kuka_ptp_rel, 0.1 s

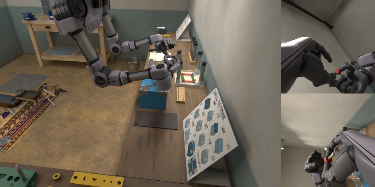R joints 17 1 88 96 -77 43, 514 -12 1189, -37 84 40, 82 50 -30, 4, tips 15 31 108, 22 57 110, 5 44 65, -12 42 57, -28 40 52. L joints 10 5 101 111 -65 -76, 502 26 1202, 30 -92 -26, -8 24 -97, 16, tips 15 -25 124, 22 -68 125, 5 -44 74, -11 -40 66, -27 -38 60. Torso joints 637. Base. Camera 492 -1092 1623, -11 83 -55, 99 14 0

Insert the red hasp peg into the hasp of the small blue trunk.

R: PTP_REL {A1 0.04, A2 0.10, A3 -0.01, A4 0.06, A5 -0.01, A6 0.02}
R: GRIP(0.0)
L: PTP_REL {A1 0.50, A2 -1.63, A3 -0.72, A4 -1.51, A5 -0.38, A6 -0.11}
